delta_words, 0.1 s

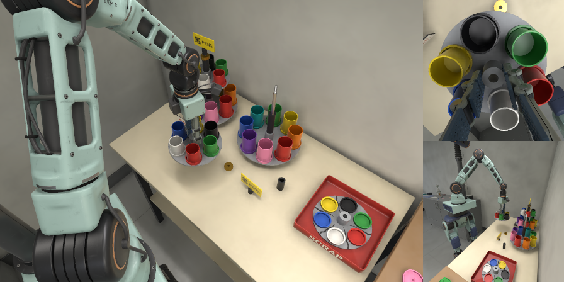R -98 706 590, 0 100 0, 47 0 -88, 30. Base. Camera 905, -5 78 62, 100 6 0

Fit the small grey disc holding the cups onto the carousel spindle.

R right 27 up 38 away 11 ccw 4 close 12 B500500500
